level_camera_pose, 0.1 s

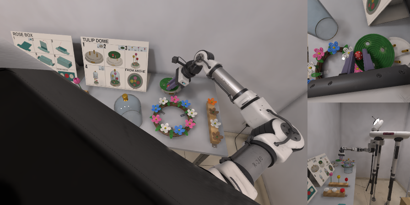R 84 501 508, -58 81 10, 14 -1 99, 21. Base. Head 34 52. Camera 636, 0 78 62, 100 0 0
R521625377442581510514499599021 B500500500 E500500

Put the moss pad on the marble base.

R524629377443581511517498599021
